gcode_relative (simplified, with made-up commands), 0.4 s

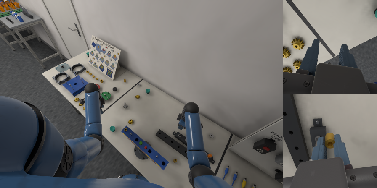R 536 -113 91, 0 1 -100, 97 -22 0, 18. L 469 453 116, 0 0 -100, -92 -40 0, 40. Base. Camera 102 25 908, 59 20 -78, 32 -95 0

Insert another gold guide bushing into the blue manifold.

T1 G91 G1 X-44.9 Y-56.3 Z39.2 A-0.1 B-0.2 C12.7 S8.5
